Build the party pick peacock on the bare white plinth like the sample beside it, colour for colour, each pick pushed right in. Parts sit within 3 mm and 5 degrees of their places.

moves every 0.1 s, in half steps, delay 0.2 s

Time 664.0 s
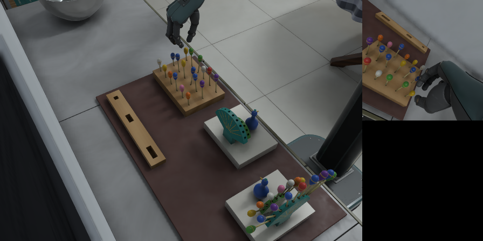C552 R504653441503600497414501449016t515531624i524562625m506562625r490540566l479539560e566594525

hold
R510508497498500501500
R515518494497498502500
R511522496497498502500
R505522497t500503500i500497500m500497500
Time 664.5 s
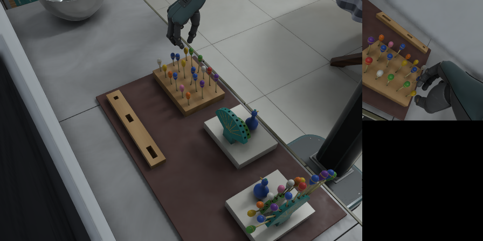C552 R505654440503600496414500449016t515531624i524562625m506562625r490540566l479539560e566594525

R503518498t500505500i500495500m500495500
R503512498t500505500i500495500m500495500
R503506498t500505500i500494500m500495500
Rt500505500i500494500m500495500
Rt500501499i500499499m500499499
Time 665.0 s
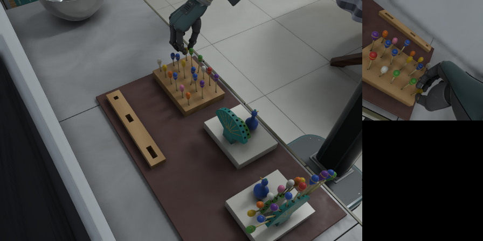C552 R506659440502600495414499448008t515535625i524558626m506558625r490540566l479539560e566595525

Rt501508497i499497498m500497498r500500499l500500499
Rt502515494i498495497m500495496r500500497l500500497
Rt502518493i498492497m500493496l501500497
R502490499t502516494r500500497
R502480499m499493497r500500497l501501497
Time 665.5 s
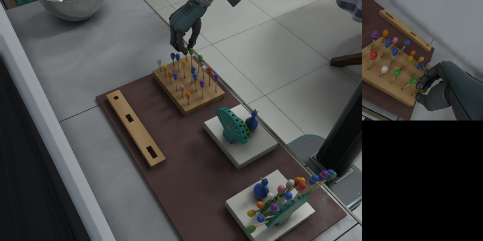C552 R506659440502600495414499448004t515537624i524556625m506556625r490540564l479539558e566595525

R502470499i498491497
R502460499r500500497
R499436498503500501500r500500497l500500498
R500412496506500503500
R507402480507500505500r499501497l500500498
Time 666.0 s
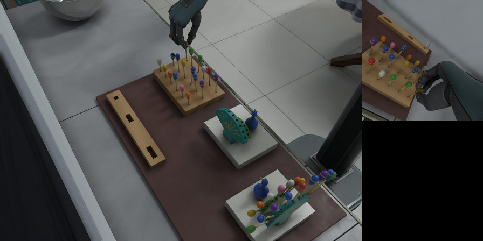C552 R505652440502600495414499448003t515538624i524556625m506556624r491540560l479540555e567595526

R518408462509498504500
R522438453512498505500
R524470449514498508500r500501499l500501499e468464468
R527486450517496509500e467464462
R529488446518496511500e464460454
